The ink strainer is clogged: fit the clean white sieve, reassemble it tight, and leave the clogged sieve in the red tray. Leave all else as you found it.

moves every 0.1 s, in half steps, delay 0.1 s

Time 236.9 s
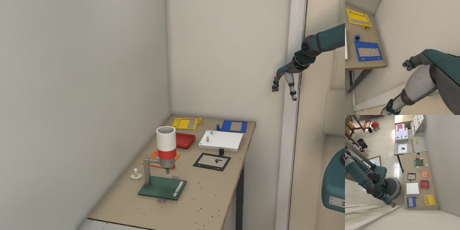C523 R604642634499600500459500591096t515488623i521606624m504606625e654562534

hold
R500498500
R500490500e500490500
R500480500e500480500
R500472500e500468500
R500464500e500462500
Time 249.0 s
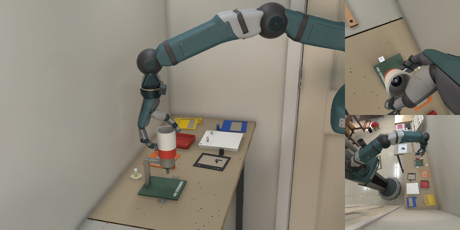C523 R490639539559580510421560487071t515503624i524589626m506589625e567556545

R506502489502380498500
R509502490502380498500
R511502494502380498500
R511502496501382496500
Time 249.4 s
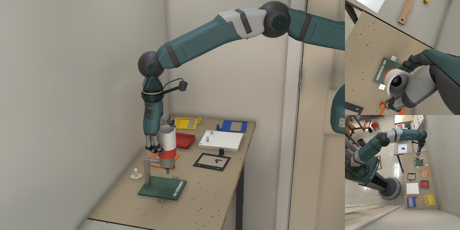C523 R490639538529580552459560431071t515503624i524589626m506589625e568553541

R512502498501382496500
R512502502502384498500
R511502504500386498500
R511502506502392498500
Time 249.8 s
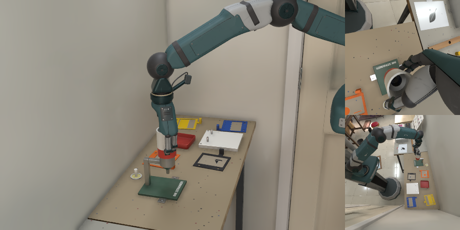C523 R491639538480580557525560424071t515503625i524589626m506590625e572545539

R509502507500402498500
R505502505500426500500
R503502504500452500500
R502502502500476500500
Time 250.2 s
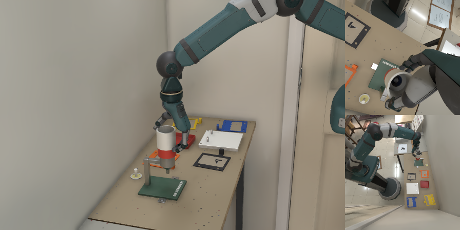C523 R492639539449580532568560458071t515503625i524589626m506590625e575539540

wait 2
Rt500518499i499494500m501491499
Rt500506500i500498500m500497500
Rt500499500i500501500m500501500
Rt500497500i500503500m500504500
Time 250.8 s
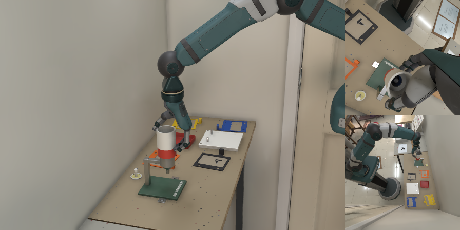C523 R492639539447580526573559465072t515503624i524589625m506590625e575539541

Rt500496500i500505500m500506500
Rt500496500i500506500m500506500
Rt500497500
R500500500t500499500m501501500
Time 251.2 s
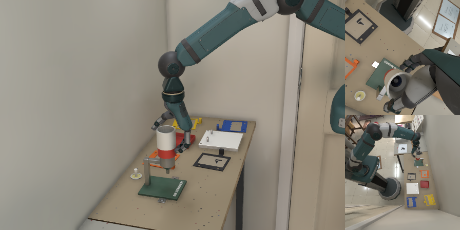C523 R492639539446580526572560465082t515498624i524594626m506595625e575539540

R500500500500502500500t500499500i500502500m501502500
R500500498500514500500
R497498496500532500500
R495498495500560500500
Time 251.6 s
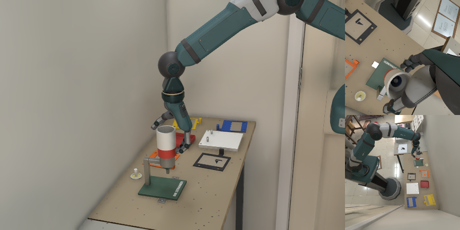C523 R492639539447580527572560464086t515496624i524597625m506597625e575539540

R493498495500586500500
R491498493500602500500
R489498494500610502500
R487500496500614502500
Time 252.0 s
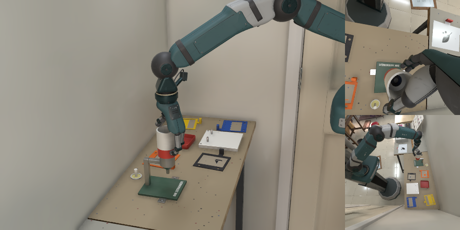C523 R491638539466580550546560434087t515495624i524598625m507598625e572544539

R488502500500616500500
R489502504500616500500
R487500506500616500500
R489500508500618500500
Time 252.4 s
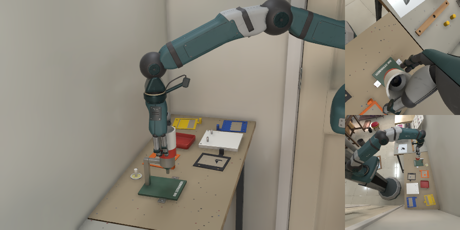C523 R490639538521580557473560425087t515495624i524598625m507598625e568553540

R492500512500620500500
R492500513500620502500
R496500513500618502500
R500498514500618500500
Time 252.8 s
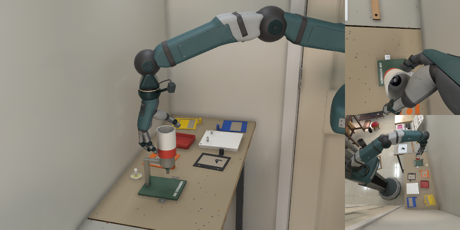C523 R490638539554579527429561465087t515495624i524598625m507598625e566557544

R502498514500618500500
R504500511500618500500
R506500511500616502500
R510500509500616502500
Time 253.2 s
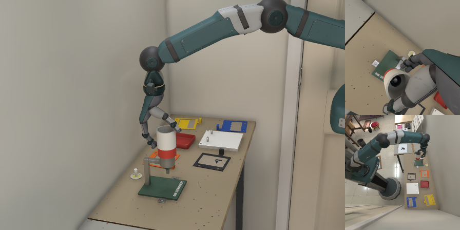C523 R490638540553580470431561540087t515495624i524598625m507598625e569551548

R511498506500614500500
R511498506500612500500
R513500504500610500500
R514500500500610500500
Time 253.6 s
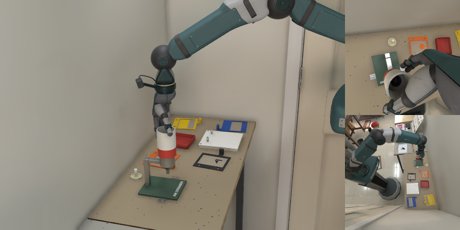C523 R491638540518580443476560576087t515495624i524598625m507598625e573542549

R511500496500608500500t500502500m500499500
R509502494500602500500t500506501i499498500m500497500
R509504494500594498500t500501500i499500500m500499500
R507502495500572498500t501500500i500498500m500499500
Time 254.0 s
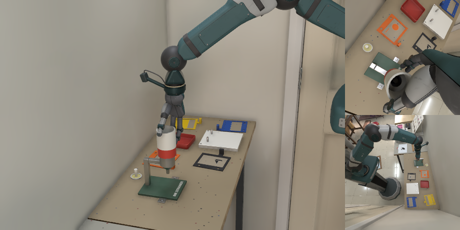C523 R491639540467580450543560567084t515498624i524597626m507597625e577536547

R504500497500546500500t500505500i500495500m500494500
R502500500500522500500t500512500i500489500m500488500
Rt500505500i500489500m500488500
Rt501498500i500489500m500493500
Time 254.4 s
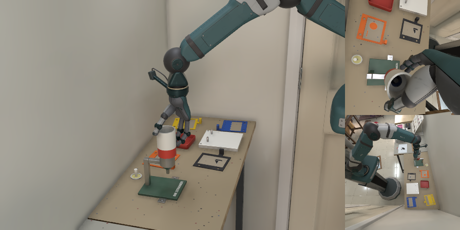C523 R491639540450580466565560546075t515501624i524591626m506590625e577535545

Rt501506501i500501500m500499500
Rt501514501i500501500m500498500
R498500500500498500500t501519500i499499500m500496499
R498502502500486500500t501516500i499496500
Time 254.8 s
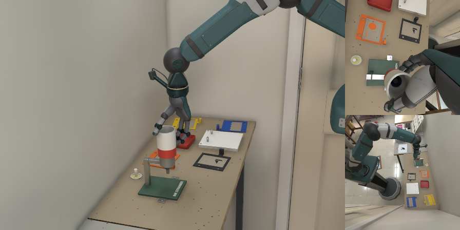C523 R492639540451580466566560546073t515501624i524589626m507589625e577535545

R499502504500468500500m500493499
R497502507500442500500i500495500
R493502507500418500500
R489502508500400502500
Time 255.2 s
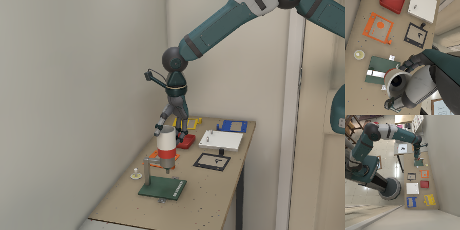C523 R491639540460580455554560560072t516502624i523589625m506589625e577536546

R489502506498392502500
R487502504500390502500
R486502500500390502500t499514501
R488502498500388500500
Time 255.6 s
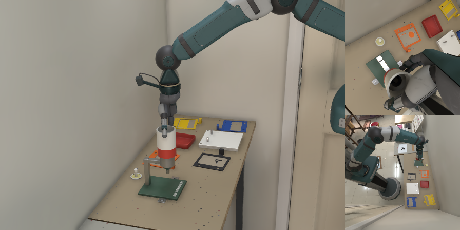C523 R491639540496580440506560580072t516502624i523589625m506589625e574541549

R487502496500386500500
R489502494500384500500
R492502491500382502500
R494502489500380500500
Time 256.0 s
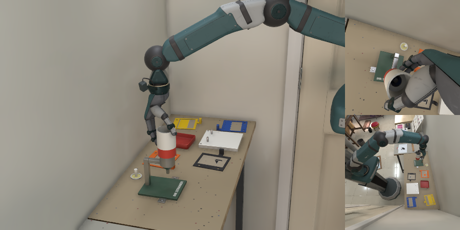C523 R490638540541580456446560559072t515501625i524588625m506589625e569549548

R496502487500380500500t498515500
R500502486500380500500
R502502488500380500500
R506502489500378498500
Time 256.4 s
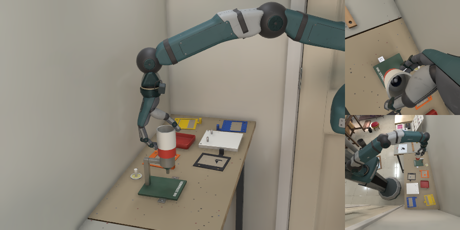C523 R490638539560580503420560497072t515502625i524588625m506588625e567556545

R509502490500378498500
R511502492500378498500
R511502494500380498500
R513502496500382498500
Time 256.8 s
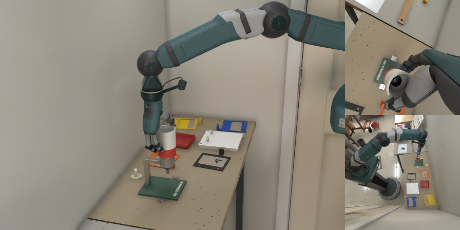C523 R490638538530580552459560431071t515502625i524588625m507589625e568554541

R512502500500382498500
R512502502500384498500
R513502506500386498500
R512502508500390498500
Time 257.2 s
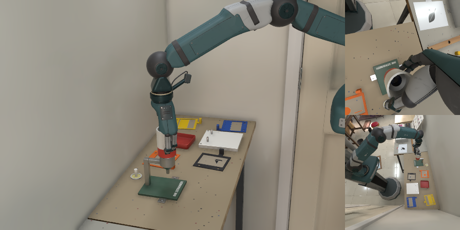C523 R491638538481580557525560424072t515502625i524589625m507589625e572545539

R508502509500400498500
R505502507500426500500
R503504504500452500500
R502504502500476500500
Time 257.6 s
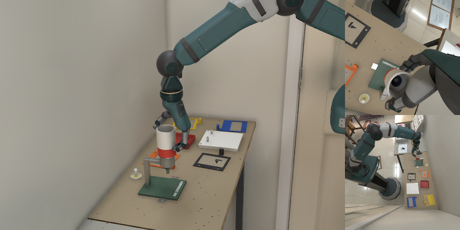C523 R492638539449580532568560458071t514502624i524589625m506589625e575539540

hold
hold
R500502500t499510500i500497500m500495500
Rt500503500i500499500m500498500
Rt500499500i500501500m500501500
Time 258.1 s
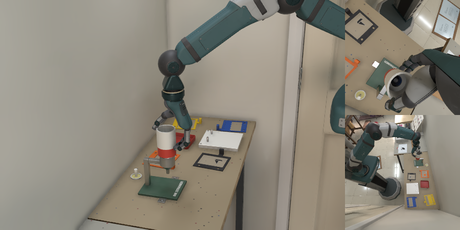C523 R492638539446580526572560466073t514501624i524589625m506589625e576538541

Rt500497500i500503500m500504500
R500502500t500496500i500505500m500506500
Rt500496500i500508500m500507500
Rt501497500i500505500m500504500
Rt501500500
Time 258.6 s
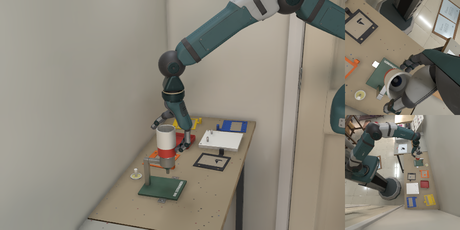C523 R492638539446580526572560465085t514496624i524596625m507596625e576538541

R500500500500502500500t501500500i500502500m500502500
R500500500500514500500
R498498498500532500500t500499500
R495496495500560500500
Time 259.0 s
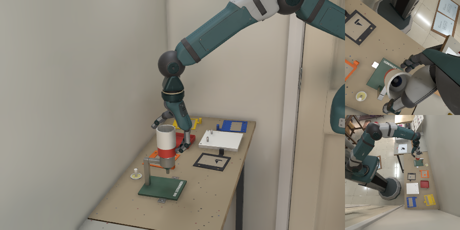C523 R492638539448580530569560460087t515496624i524598625m507598625e575538540

R492496491500586500500
R490500491500602500500
R489500494500610500500
R488500498500614500500
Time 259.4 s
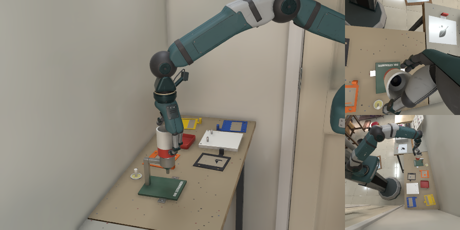C523 R491638538477580555532560427088t515495624i524599625m507598625e573544539

R488500500500616500500
R489500504500616502500
R487500506500618502500
R489500508500618500500
